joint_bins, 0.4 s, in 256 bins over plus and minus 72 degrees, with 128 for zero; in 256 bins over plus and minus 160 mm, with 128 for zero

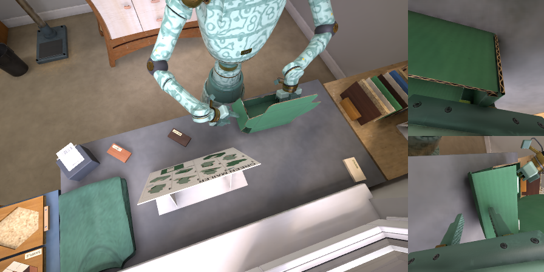R joints 15 40 -28 96 108 -76 40, 404 -169 64, 9 76 -64, 6 64 77, 50. L joints 36 34 -70 105 40 -86 88, 441 131 20, 48 -5 -87, 10 100 0, 9. Torso joints 392. Base. Camera 739 -452 872, -34 14 -93, 36 93 0

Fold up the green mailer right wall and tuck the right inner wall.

136 124 118 136 112 128 150 102 128 128 128 128 128 128 128 0 128 128 128 128
